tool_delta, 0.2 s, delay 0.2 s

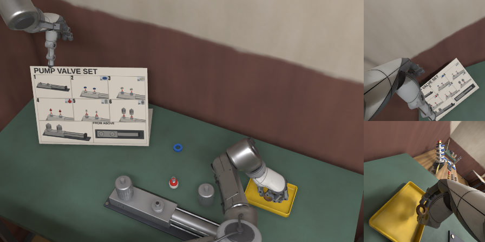R 282 1177 672, 0 100 0, 94 0 -35, 26, tips 15 26 134, 26 69 135, 7 69 135, -11 47 60. L -357 747 905, 0 100 0, -14 0 -99, 104, tips 9 10 133, 25 -112 135, 6 -113 135, -11 -113 131. Camera 1227, -1 76 65, 100 1 0

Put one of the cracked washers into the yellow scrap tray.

R501501518500500500485t498508498i499498500m500495498r500500500 L500500500500500500500
